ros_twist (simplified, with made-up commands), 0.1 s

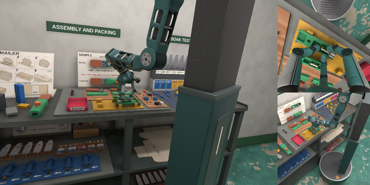R 365 -61 67, -1 -2 -100, 43 90 -3, 22, tips 0 -22 152, 16 9 152, -15 9 152. Base. Camera -313 537 357, 67 -70 -27, -70 -71 8

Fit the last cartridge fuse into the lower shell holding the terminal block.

twist: {linear: {x: 0.002, y: -0.001, z: 0.028}, angular: {x: 0.00, y: 0.00, z: 0.00}}
gripper: {position: 0.026}
thumb: {thumb_x: 0.000, thumb_y: 0.000, thumb_z: 0.000}
index: {index_x: 0.000, index_y: 0.000, index_z: 0.000}
middle: {middle_x: 0.000, middle_y: 0.000, middle_z: 0.000}
cmd_vel: {linear: {x: 0.000, y: 0.000}, angular: {z: 0.00}}
